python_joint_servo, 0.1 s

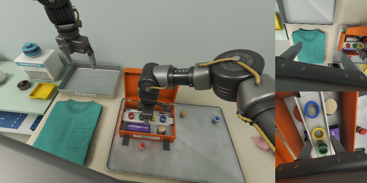R joints 88 -16 -116 76 -65 4 82, 460 81 78, 0 0 -100, -98 -19 0, 56. L joints -47 134 46 106 -71 24 143, 494 394 322, 0 0 -100, 0 -100 0, 110. Torso joints 778. Base. Camera 123 23 690, 61 19 -77, 30 -95 0
right.servo_j([1.540, -0.273, -2.021, 1.324, -1.134, 0.074, 1.427])
right.gripper.move(0.056)
left.servo_j([-0.829, 2.341, 0.796, 1.855, -1.244, 0.417, 2.497])
left.gripper.move(0.110)
torso.move(0.778)
base.move(0.000, 0.000, 0.000)

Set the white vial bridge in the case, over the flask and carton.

right.servo_j([1.537, -0.273, -2.023, 1.323, -1.130, 0.069, 1.427])
right.gripper.move(0.051)
left.servo_j([-0.829, 2.341, 0.796, 1.853, -1.244, 0.418, 2.495])
